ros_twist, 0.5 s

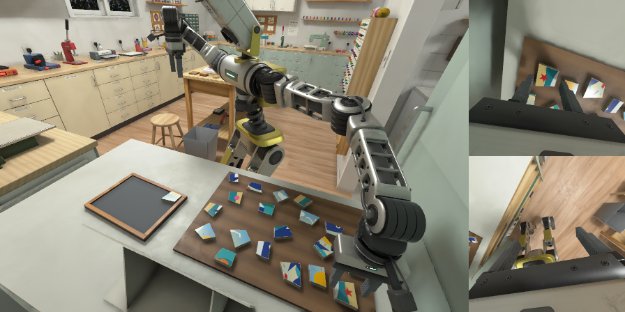R 298 -167 296, 0 0 -100, 0 -100 0, 110. L 200 751 47, 0 0 -100, 70 -71 0, 51. Base. Camera 533 826 510, -40 -73 -55, -89 46 4

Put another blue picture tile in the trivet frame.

right_twist: {linear: {x: 0.000, y: 0.000, z: 0.000}, angular: {x: 0.00, y: 0.00, z: 0.00}}
right_gripper: {position: 0.110}
left_twist: {linear: {x: 0.000, y: 0.001, z: -0.036}, angular: {x: 0.00, y: 0.00, z: 0.03}}
left_gripper: {position: 0.051}
cmd_vel: {linear: {x: 0.000, y: 0.000}, angular: {z: 0.000}}
